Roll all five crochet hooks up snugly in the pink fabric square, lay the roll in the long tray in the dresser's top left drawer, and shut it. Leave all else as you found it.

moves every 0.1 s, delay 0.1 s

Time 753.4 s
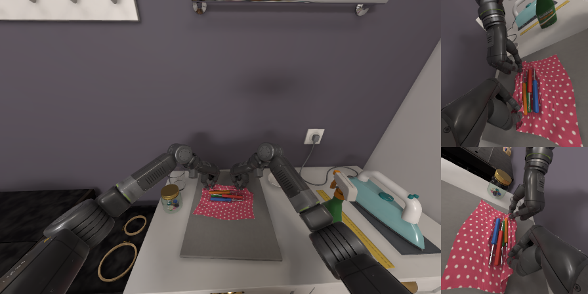C530 R515620368500600500408500540000t514532624i518544623m507545563r490543556l478542551e567599295 L487620368503600502409504459000t514471624i518457623m506455563r490457556l478459551e414587301

hold
hold
R500499500
R501499501
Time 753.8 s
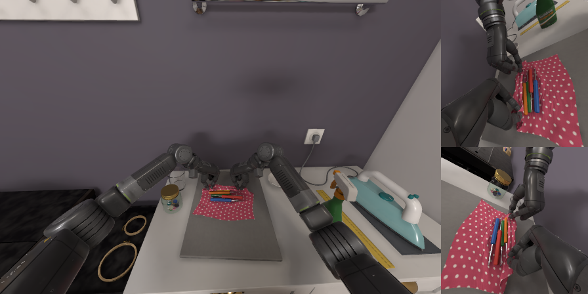C530 R515620368500600500408500540000t514532624i518544623m507545563r490543556l478542551e567599295 L487620368503600502409504459000t514471624i518457623m506455563r490457556l478459551e414587301

hold
hold
hold
hold
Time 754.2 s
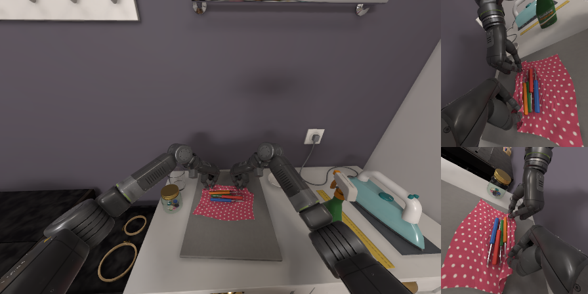C530 R516620368500600500408500540000t514532624i518544623m507545563r490543556l478542551e567599295 L487620368503600502409504459000t514471624i518457623m506455563r490457556l478459551e414587301

R500499495 L500499495
R500500490 L500499490
R500501488 L500500488
R500502489 L500502489
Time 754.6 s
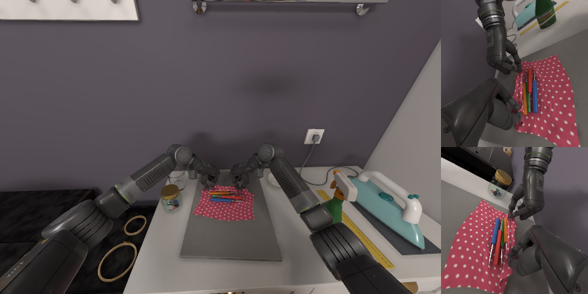C530 R516621366500600500408500540000t514532624i518544623m507545563r490543556l478542551e568600294 L487620366503600502409504459000t514471624i518457623m506455563r490457556l478459551e413587300

R500502490 L500503490
R500503490 L500504490
R500504491 L500504491
R500504493 L500504493
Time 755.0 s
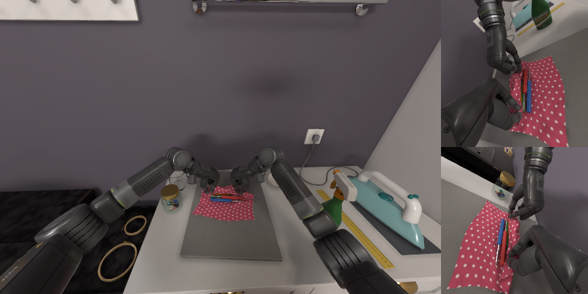C530 R515622362500600500408500540000t514532624i518544623m507545563r490543556l478542551e570603292 L487621362503600502409504459000t513471624i518457623m506455563r490457556l478459551e410589299

R500503495 L500503495
hold
hold
hold
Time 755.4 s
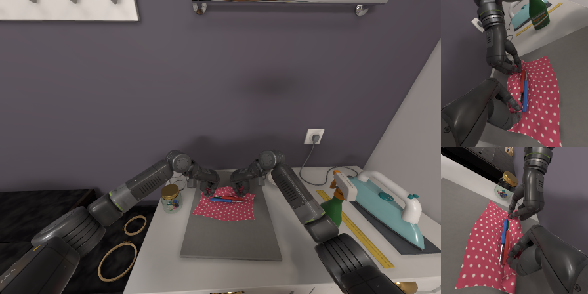C530 R515623361500600500408500540000t514532624i518544623m507545563r490543556l478542551e571605291 L487623361503600502409504459000t513471624i518457623m506455563r490457556l478459551e409590298

hold
hold
Rt502510497i501493497m500500501r500500501l500500501 Lt502487497i501506497m500500501r500500501
Rt502501499i499508501m500499505r500498503 Lt502496499i499492502m500501505r500500503l500501501
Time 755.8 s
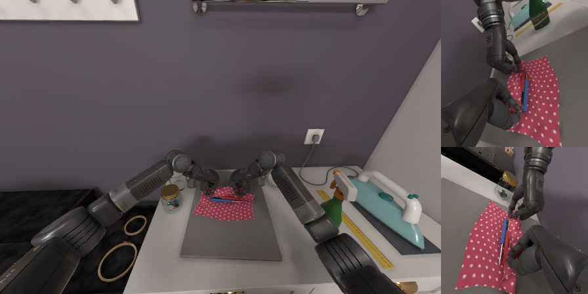C530 R515623361500600500408500540000t514532624i518544623m507545563r490543556l478542551e571605291 L487623361503600502409504459000t513471624i518457623m506455563r490457556l478459551e409590298

Rt501491501i497524503m500498508r500499505l501498505 Lt502507500i497474503m500502508r500501505l501502506
Rt501488501i497527502m500500506r500499505l501498507 Lt501511500i497471502m500500506r500502505l501502507
Rt500489501i498527500m500500503r500499504l501498506 Lt500512501i498474500m500500506r500501504l500501506
Ri499512499m500500502r500500502l500499504 Lt500506500i499489499m500500504
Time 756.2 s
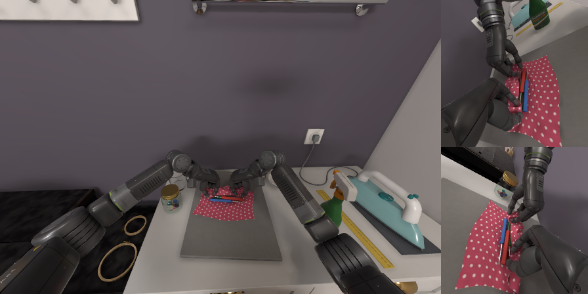C530 R515623361500600500408500540014t515525624i515564626m507543570r490542561l479540555e571605291 L487623361503600502409504459014t515475624i515435626m506457570r490458561l479461556e409590298

Ri500503500m500500502r500500502l500500502 Li500498500m500500502r500500502
Rm500500503r500500502 Lm500500501r500500502
Rr500500502 L500498499m500500501
R501498499 Li500501500r500501501
R501497499r500499501 L500496499r500501501
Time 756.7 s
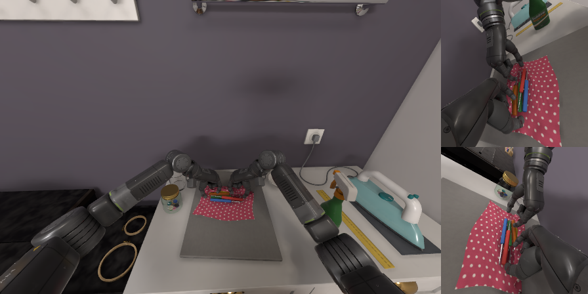C530 R515623361500600500408500540025t515519624i515575625m507544574r490541565l478539560e571605291 L487623361503600502409504459025t515481624i515425626m506457574r490458564l478461559e409590298

R500495499r500499501 L501495499r500501501
R501490500 L500491500r500501501
R502483500 L498484501e499490503
R504481505 L496480507
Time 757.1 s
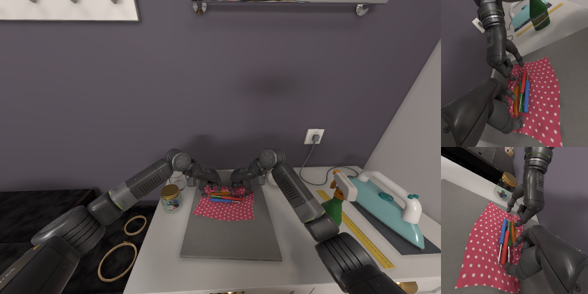C530 R516621361500600500408500540025t515519624i515574625m507544574r490540566l478539560e571604291 L487621361503600502409504459025t515481624i515425626m506457574r490460565l478461559e409589298

R505482515 L496482517
R505487522 L497489523
R505493524 L498494524
R503498518 L498498517
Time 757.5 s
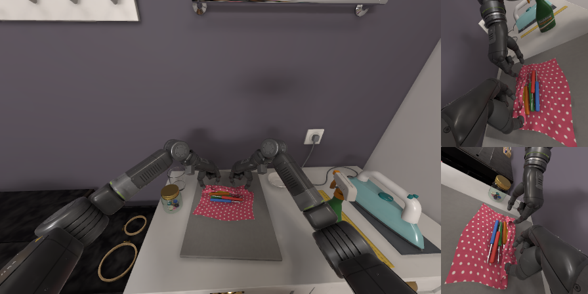C530 R517615367500600499408500540025t515519624i515574625m507544574r490540566l479539560e569597296 L485614367503600502409504459025t515481624i515425626m506457574r490460566l478461559e413584301

hold
L500498500
hold
R501499499
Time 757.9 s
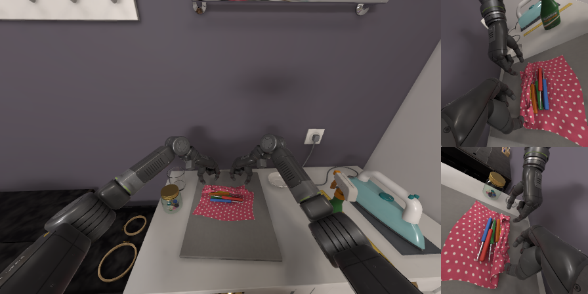C530 R518614371500600499408500540025t515519624i515574625m507544574r490540566l479539560e567593297 L485614372503600502409504459025t515481624i515425626m506457574r490460566l478461559e416583302

R501501501500498500500t500502500i500499500 L500501500500503500500i500502500
R500504503500494500500t501507499i501494499m500500499r500500499l500500499 L500504501500507500500t501495500i501506499m500500499r500500499
R498507504501490500500t500502500i500499500m499500500r500500501l501500500 L500507502500511500500t500499501i500502500m500499500r500500501
R498509506501486500500t500506499i500495499m500500499r500500499l500500499 L500509503500515501500t500498500i500503500r500499500
